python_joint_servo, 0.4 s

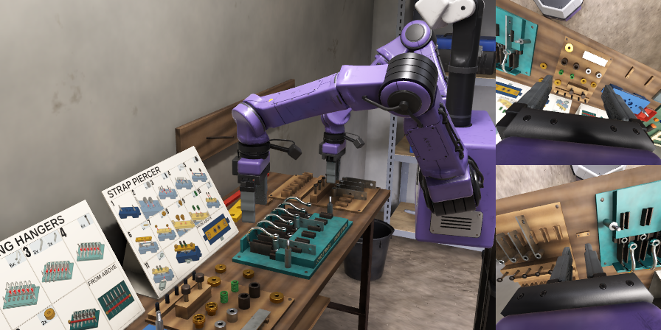R joints 168 31 -10 129 -31 -48 42, 382 -343 117, 0 1 -100, 20 98 1, 26. L joints 163 29 14 103 -10 -82 43, 479 284 262, 0 0 -100, 0 100 0, 94. Torso joints 719. Base. Camera 177 1411 759, 26 -91 -32, -96 -26 -2
right.servo_j([2.941, 0.543, -0.170, 2.246, -0.535, -0.843, 0.731])
right.gripper.move(0.026)
left.servo_j([2.852, 0.501, 0.248, 1.802, -0.172, -1.434, 0.759])
left.gripper.move(0.094)
torso.move(0.719)
base.move(0.000, 0.000, 0.000)

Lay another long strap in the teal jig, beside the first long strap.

right.servo_j([2.946, 0.477, -0.529, 2.125, -0.300, -0.758, 0.167])
left.servo_j([2.851, 0.498, 0.249, 1.803, -0.173, -1.432, 0.761])
